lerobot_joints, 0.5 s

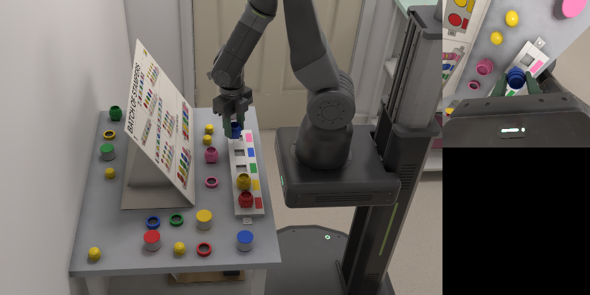R joints 11 29 127 6 28 -147, 292 -102 76, -6 6 -100, -75 -66 0, 39. Torso joints 469. Base. Camera 385 1047 1013, -4 -75 -66, -100 5 0
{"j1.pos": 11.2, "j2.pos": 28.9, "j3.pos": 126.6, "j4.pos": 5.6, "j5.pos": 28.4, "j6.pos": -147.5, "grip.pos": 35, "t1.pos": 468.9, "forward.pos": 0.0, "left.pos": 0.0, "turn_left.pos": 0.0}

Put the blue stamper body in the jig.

{"j1.pos": 4.1, "j2.pos": 32.5, "j3.pos": 130.7, "j4.pos": 10.3, "j5.pos": 20.6, "j6.pos": -145.6, "grip.pos": 30, "t1.pos": 469.0, "forward.pos": -0.1, "left.pos": 0.1, "turn_left.pos": 0.0}
